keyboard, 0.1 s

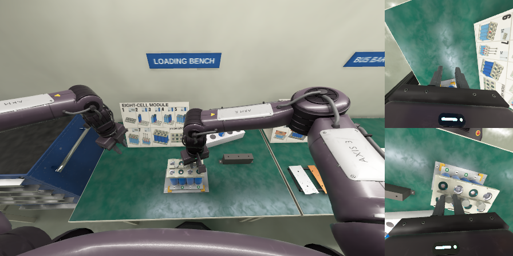R 11 568 269, 0 100 0, -94 0 -35, 19. L -334 521 330, 0 100 0, 32 0 95, 31. Base. Camera 747, 0 75 66, 100 0 0

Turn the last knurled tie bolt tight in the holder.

R> z11
